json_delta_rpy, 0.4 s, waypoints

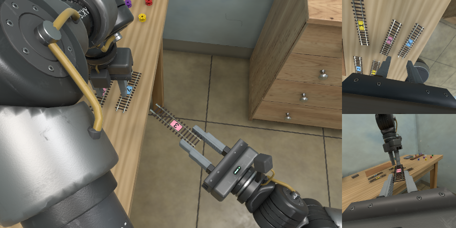R 438 351 873, 50 87 0, 87 -50 0, 29. L 522 545 850, -5 -3 -100, 19 -98 2, 43. Camera 215 351 1445, 42 8 -90, 21 -98 1

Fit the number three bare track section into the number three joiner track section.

{"right": {"position": {"x": -0.1, "y": 0.0, "z": 0.1}, "rotation": {"roll": 0.0, "pitch": -0.1, "yaw": 0.0}, "grip": 0.15}, "left": {"position": {"x": 17.4, "y": 45.2, "z": -39.5}, "rotation": {"roll": 2.0, "pitch": -2.7, "yaw": -14.6}}}
